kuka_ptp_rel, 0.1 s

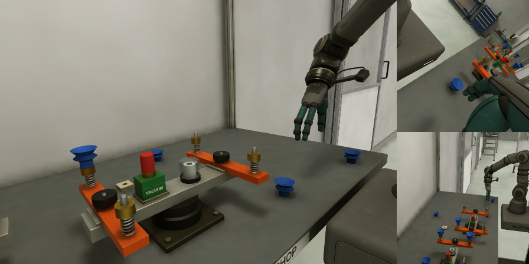R joints 15 -4 -13 131 32 75 -134, 296 -27 106, 1 0 -100, -3 100 0, 81, tips 13 -11 103, 18 89 104, 3 90 105. Torso joints 519. Base. Camera 58 506 247, 76 -61 -23, -63 -77 -6

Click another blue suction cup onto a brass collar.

PTP_REL {A1 2.51, A2 1.41, A3 -2.64, A4 -0.69, A5 -0.12, A6 0.05, A7 -1.04}
